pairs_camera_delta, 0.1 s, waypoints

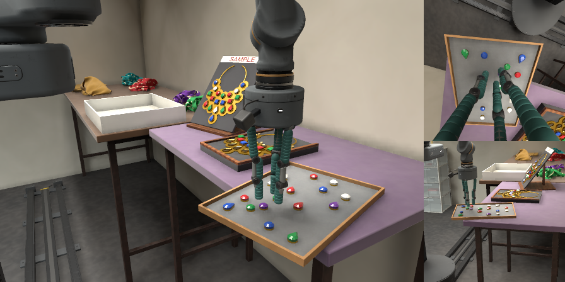R 112 97 596, 3 95 30, -100 3 -1, 29. Camera 325, -3 -95 -30

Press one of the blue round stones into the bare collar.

position x=-8 y=+18 z=-23 rotation rx=-0.7 ry=+1.0 rz=+0.6
